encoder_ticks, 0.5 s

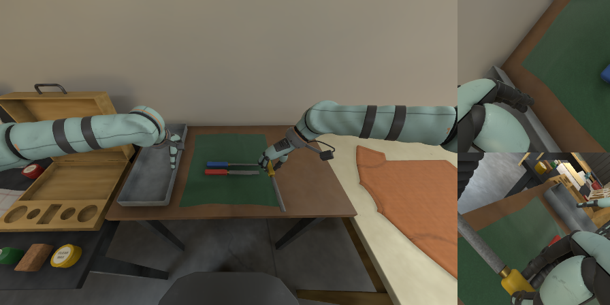R joints 95 70 -91 107 142 -55 -43, 455 -136 73, 0 0 -100, -11 99 0, 15, tips 14 24 104, 18 51 106, 3 51 105. L joints 83 67 -73 117 87 -86 95, 506 176 71, -15 1 -99, -99 6 15, 81, tips 13 10 103, 18 -88 105, 3 -89 105. Torso joints 210. Base. Head 0 39. Camera 165 -1 479, 66 0 -75, 0 -100 0
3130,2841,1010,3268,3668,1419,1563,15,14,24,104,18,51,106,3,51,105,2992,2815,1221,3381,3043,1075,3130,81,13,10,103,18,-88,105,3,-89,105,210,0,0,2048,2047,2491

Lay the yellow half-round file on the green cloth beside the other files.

3139,2687,1040,3147,3774,1253,1432,0,16,44,98,17,38,101,3,46,103,2992,2816,1221,3381,3043,1075,3130,81,13,10,104,18,-89,105,3,-89,105,210,0,0,2048,2047,2490
